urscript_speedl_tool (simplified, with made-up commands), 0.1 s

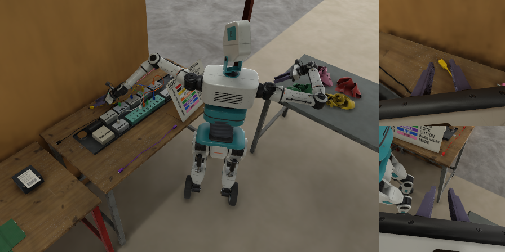R 688 1273 1725, -72 65 24, 32 0 95, 31. L -604 1446 1599, -81 58 8, 11 0 99, 39. Base. Camera 1496, 3 72 70, 100 -5 0

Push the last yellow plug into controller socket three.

right: speedl(in_tool([0.000, 0.000, 0.000, 0.00, 0.00, 0.00]), a=5)
right: rq_move(193)
left: speedl(in_tool([-0.006, -0.003, 0.128, 0.00, 0.00, 0.00]), a=5)
left: rq_move(178)
set_base([0.000, 0.000, 0.00])
